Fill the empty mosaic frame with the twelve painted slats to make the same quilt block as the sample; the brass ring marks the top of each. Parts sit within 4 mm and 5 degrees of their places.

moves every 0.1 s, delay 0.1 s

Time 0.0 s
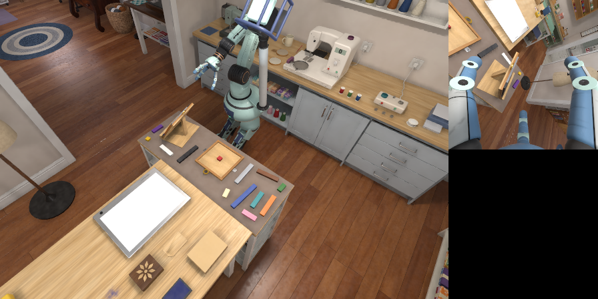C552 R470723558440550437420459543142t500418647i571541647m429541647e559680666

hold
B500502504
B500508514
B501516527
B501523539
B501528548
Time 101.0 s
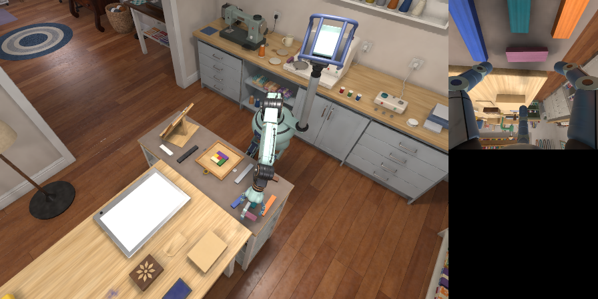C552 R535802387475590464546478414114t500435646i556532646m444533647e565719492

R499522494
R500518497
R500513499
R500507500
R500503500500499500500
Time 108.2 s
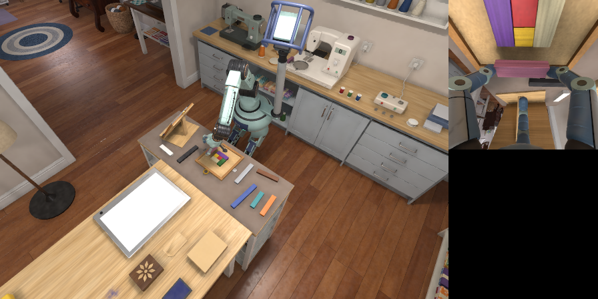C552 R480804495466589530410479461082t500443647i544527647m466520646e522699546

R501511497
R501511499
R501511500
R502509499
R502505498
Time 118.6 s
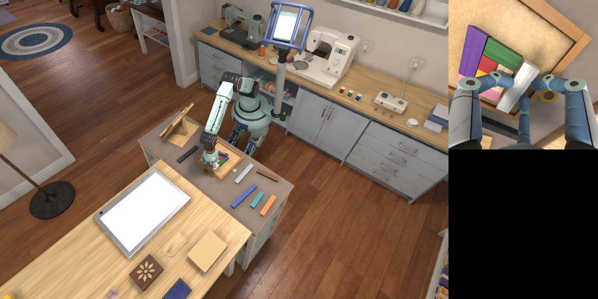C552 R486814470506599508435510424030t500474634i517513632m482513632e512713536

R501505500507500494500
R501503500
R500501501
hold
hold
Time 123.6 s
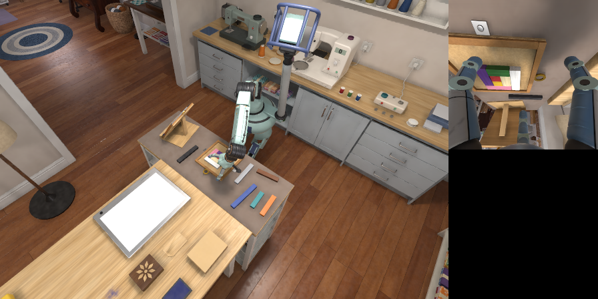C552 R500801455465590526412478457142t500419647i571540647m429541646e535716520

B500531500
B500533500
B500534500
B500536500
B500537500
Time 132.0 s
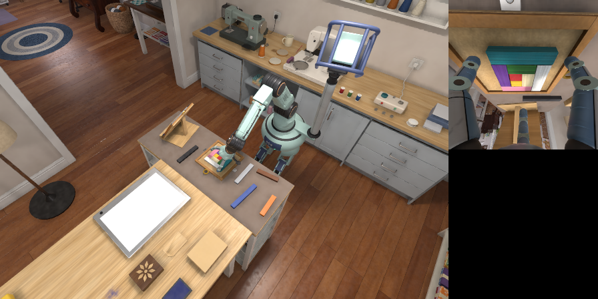C552 R499803475466590526411478460142t500416646i571541646m431540647e568693512

R526486490500481499500
R537492487500474500500t500501500
R543498484500470500500
R546500483500467499500
R547500483500466499500
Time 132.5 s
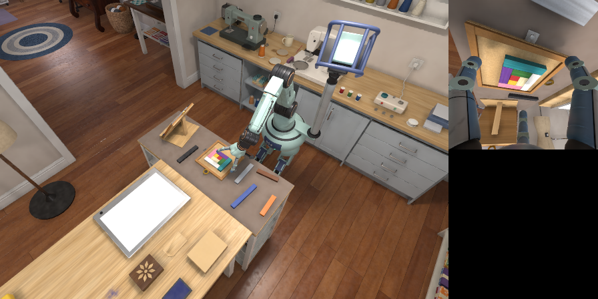C552 R517798468458591509437478425142t500418647i571541646m429541647e580685521

R547500483500466499500
R546500483500466499500
R545500482501466498500
R545501482501466498500
R546502482500466499500
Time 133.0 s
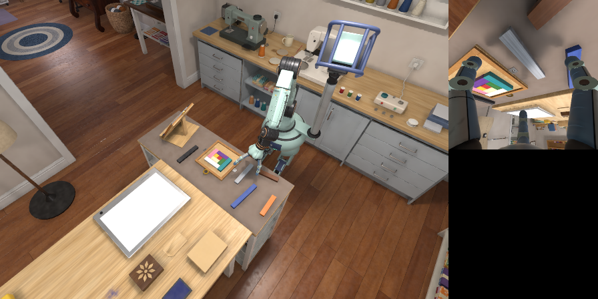C552 R540798459461591486488480403142t500418646i571541646m429541647e587682528

R544502483500467499500
R540505484500470498500
R533507486500475499500
R524507490500482499500
R514506495500489499500
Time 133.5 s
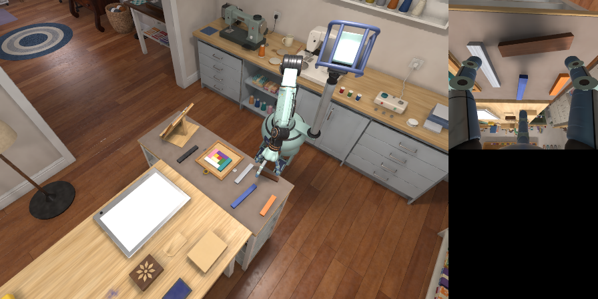C552 R564800449477592467546481414142t500418646i571541647m429541647e589681530

R506504498
R502502499
hold
hold
hold
Rt500495498i504502498m496503498
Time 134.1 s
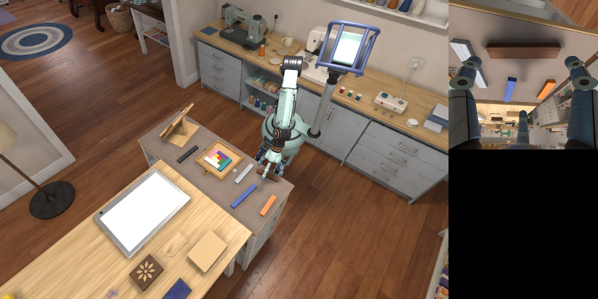C552 R567801448480592466552480417142t500418646i571541647m429541647e589681529

Rt500486492i512507493m488507492
Rt500479485i519512486m480511486
Rt500478483i520512484m480511484
Rt500487488m486508488
hold
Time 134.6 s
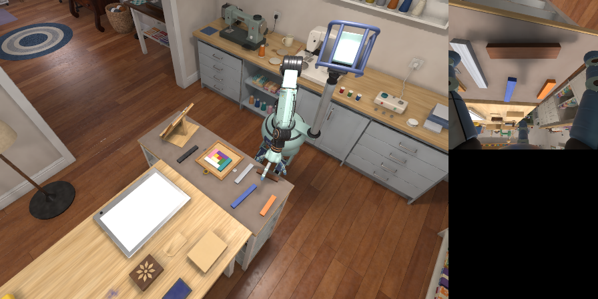C552 R567801448480592466551480417142t500392628i593554631m407553631e589681529

hold
hold
R499501498t500506505i494496504m506497504
R498503496t500506506i490494508m510494508
R497508493500499500500t500506505i495497503m505497503
R496514492t500504504i496498503m504498503
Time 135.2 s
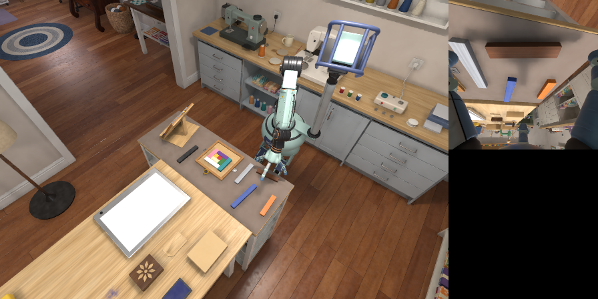C552 R566802447480592466551480417142t500397632i590552633m410552633e589681528

R497518493t500501501i501501499m499501499
R497519495t500503501i497498502m503498502
R498517498500500500500t500502502m503499502
R499512500t500502502i498499501m502499501
R500506500
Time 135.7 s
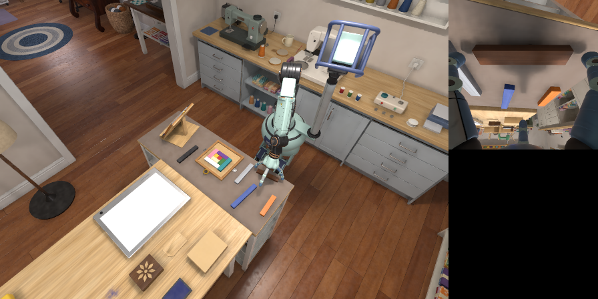C552 R565811444480592466552480417142t500402636i585549636m415549636e586685518

hold
hold
hold
Rt500512508i490494508m510494508
hold
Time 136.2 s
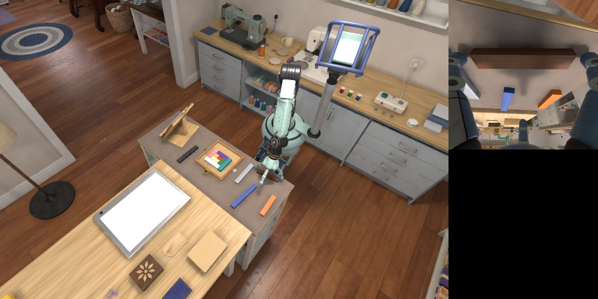C552 R565812444480592466552480417142t500405639i583548637m417548638e586685518

Rt500512508i490494508m510494508
Rt500509504i491494505m509495505
Rt500499498i497498501m502499500
Rt500502499i493495503m504497501
R500497499501500500500t500503501i494494503m503498501
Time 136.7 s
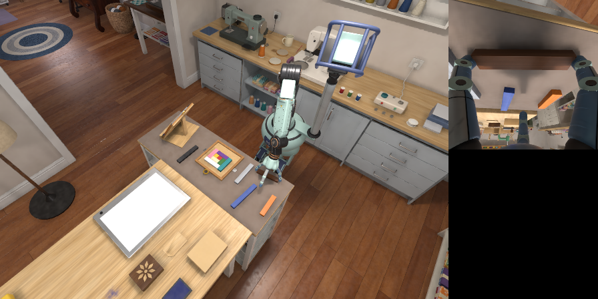C552 R565812444480592466552480417142t500412642i575545643m428542645e586685518

R500491500502500499500t500510505i492492505m507496504
R499483501502500499500t500511505i492492505m507496504
R496477504502500499500
R488476509501501500500t500508503i491490505
R477481516499502501500
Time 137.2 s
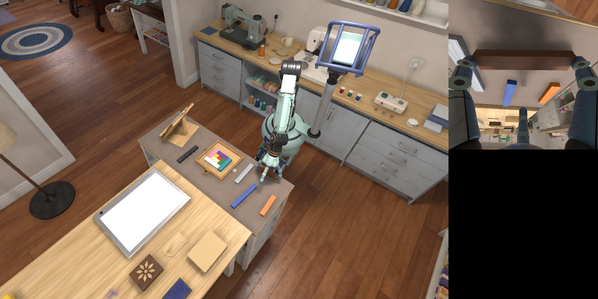C552 R562803446481593468552482416142t500415644i575546643m436537649e588682525

R465488523498503501500
R455494530498504501500
R450499533499504500500
R447500534500504500500
R448500535501504501500i492488505m501500500
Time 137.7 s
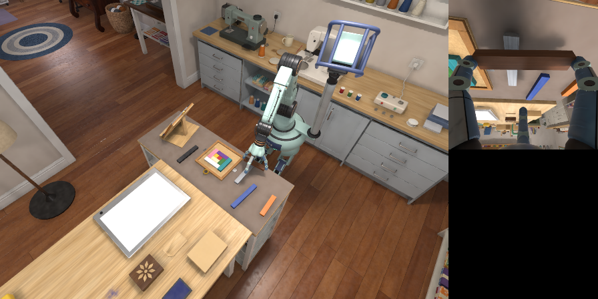C552 R539800461479592467546479414142t500414644i575546643m436537649e587680533

R447500536501504501500
R447501536500505501500
R447502535500505501500
R452504533501504501500
R456507529501504501500
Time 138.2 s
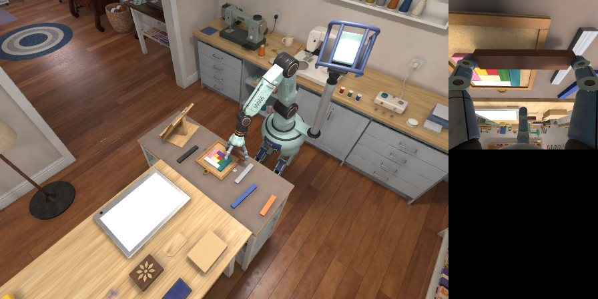C552 R511800480476592468539479410142t500414644i575545643m437536649e580682532

R467509522
R479508514501502501500
R489505508t499509504i492489505
R497503503
hold
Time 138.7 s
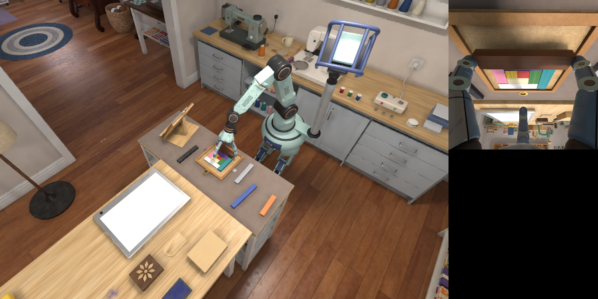C552 R500804487474592470536480409142t500414645i576545643m437536649e573684531

hold
R500500500
R500502500
R500506499499500501500
R499510499
R499512500
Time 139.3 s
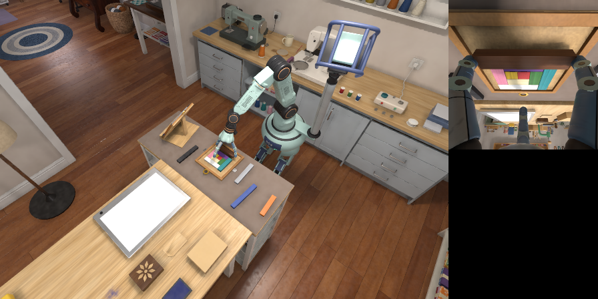C552 R500805487473591469536480409142t500414645i576545643m437536649e572685530

R499511499
R499508498
R498504497
R497502497
R498501498
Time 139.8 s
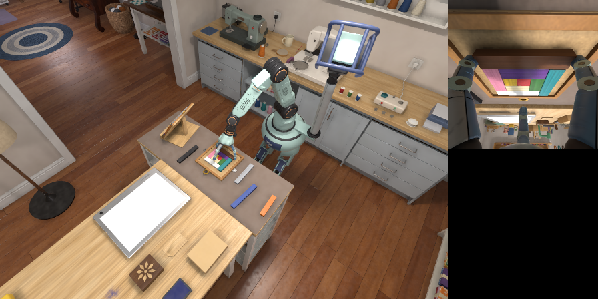C552 R499810486473591469536480409142t500414645i576545643m437536649e569687528

hold
R499500499
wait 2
Rt499504502i495495503
R499499499t500501500i499500500
R499498499t500498499i502501499m498501500
R500497499t500496498i503502498m496502499
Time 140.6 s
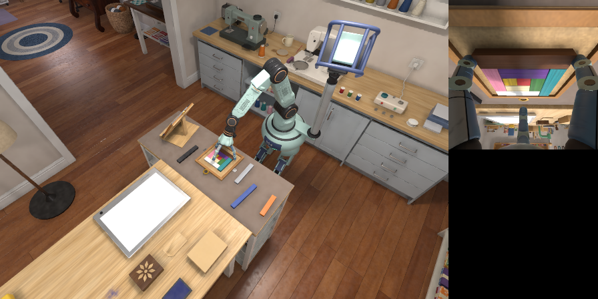C552 R499810486473591469536480409142t500413644i578545643m437536649e568687528

R500493500t500490493i508504493m487508493
R501487500t500489492i509505492m482510489
R503481497500499500500t500493494i505502495m484509489
R506477493500496500500t500498498i501500499
R514479483500490500500m495503496
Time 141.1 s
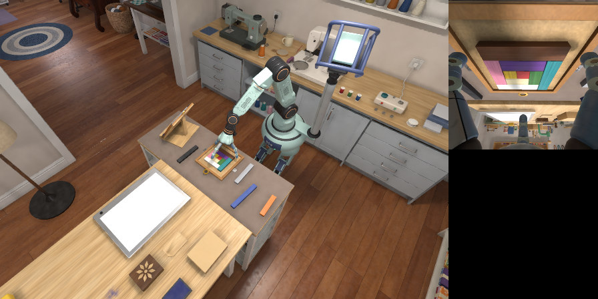C552 R500804485473591469537480409142t500401636i586550636m420546640e572685530

R523485472500484500500
R531493461500479500500
R537498454499475500500
R540500450499472499500
R541500449499471499500
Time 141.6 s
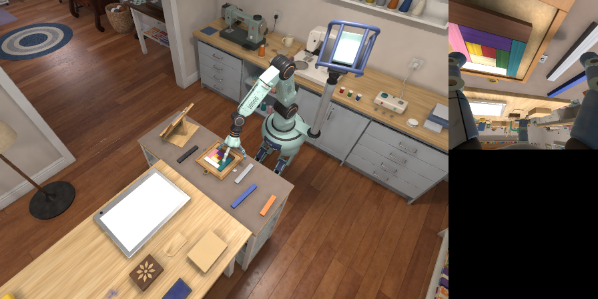C552 R513797468484591462564480425142t500402636i585549636m416549636e578683530

R540500450499472500500
R540500449499472500500
R540500449499472499500
R542501448499471499500
R541501448499471499500
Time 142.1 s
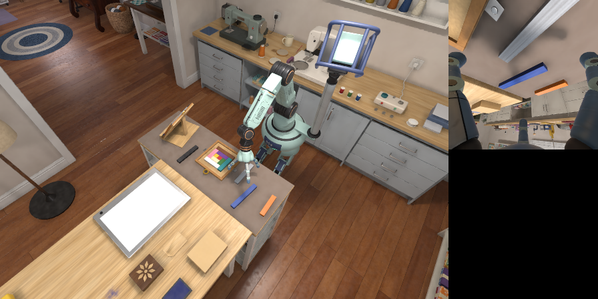C552 R538797438508591460594480473142t500402636i585549636m416549636e575688517

R540500449499472499500
R540501449499472499500
R541503448499472499500
R537505453499475499500
R531507460499479499500
